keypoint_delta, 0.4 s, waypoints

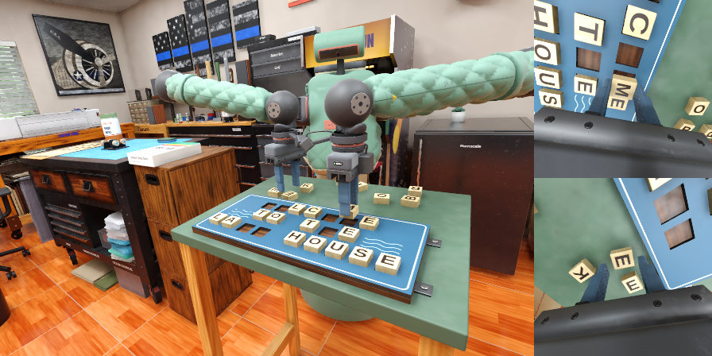R 36 251 718, 0 100 0, -79 0 -61, 46. L 149 243 525, 0 100 0, 58 0 82, 35. Base. Camera 297, -3 30 95, 100 10 0

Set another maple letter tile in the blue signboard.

R499501500501499501501499501 L500500500493500491506500509 B500500500
